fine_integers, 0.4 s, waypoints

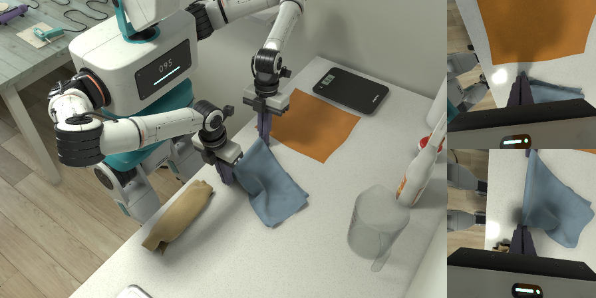R 399 -51 933, 10 14 -98, 99 2 10, 3. L 391 136 934, 11 -14 -98, 99 5 10, 2. Base. Camera 864 -595 1837, -44 51 -74, 77 64 -3
39902,-5110,93251,-21649,-22201,-2672,258,39105,13579,93357,20524,21411,-405,194,0,0,0

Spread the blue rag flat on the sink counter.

40501,-5071,92794,-21441,-22076,-2168,0,39594,13715,93017,20602,21517,-549,0,-6,5,3
